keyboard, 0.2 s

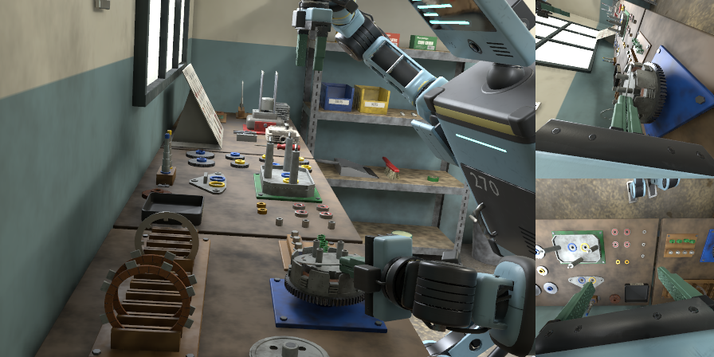R 101 72 1440, 0 100 0, 27 0 -96, 110. L 153 339 882, -42 21 88, 8 98 -19, 0. Base. Camera 434, 2 24 97, 100 -8 0

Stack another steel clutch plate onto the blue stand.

L> f1 z15
